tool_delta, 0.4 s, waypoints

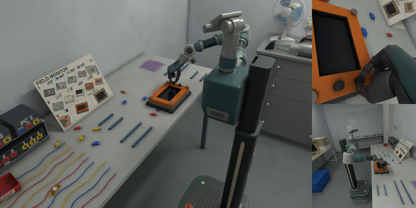R 103 837 1478, 0 100 0, -95 0 -32, 4, tips 15 34 124, 16 61 125, 7 44 69, -10 40 60, -21 40 55. Base. Camera 1715, -1 57 82, 100 2 0

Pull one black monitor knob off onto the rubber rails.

R500500492500500500496t501510497i502488496m500500496r500501497l500500498 B500500500
